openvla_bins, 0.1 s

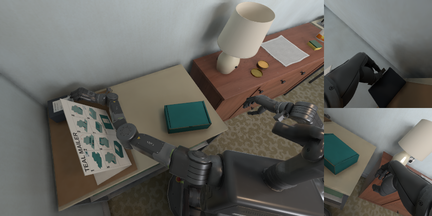R 454 8 778, -26 40 88, -38 -88 29, 23, tips 15 28 124, 21 65 125, 4 66 125, -12 66 121, -28 68 109. L -520 -59 861, -93 33 18, 36 64 68, 0, tips 15 -41 125, 16 -54 125, 6 -44 73, -10 -40 65, -21 -39 58. Base. Camera 1629, 4 -49 -87

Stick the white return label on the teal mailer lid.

128 128 128 128 128 128 59 128 128 128 128 128 128 128 128 128 128 128 128 128 128 128 128 128 128 128 128 128 0 128 128 128 128 128 128 128 128 127 128 128 127 128 128 128 128 128 128
